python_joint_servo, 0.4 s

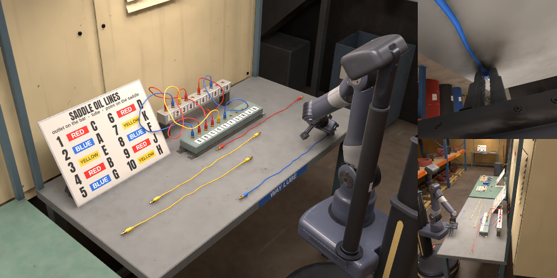R joints 8 13 120 -62 50 -65, 362 -193 876, 13 -70 -71, 98 18 0, 10. Torso joints 368. Base. Camera -729 1206 1937, 68 -49 -54, -59 -81 0
arm.servo_j([0.141, 0.222, 2.101, -1.077, 0.865, -1.139])
arm.gripper.move(0.010)
torso.move(0.368)
base.move(0.000, 0.000, 0.000)

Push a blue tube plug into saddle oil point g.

arm.servo_j([0.123, 0.187, 1.968, -0.882, 0.981, -1.320])
arm.gripper.move(0.000)
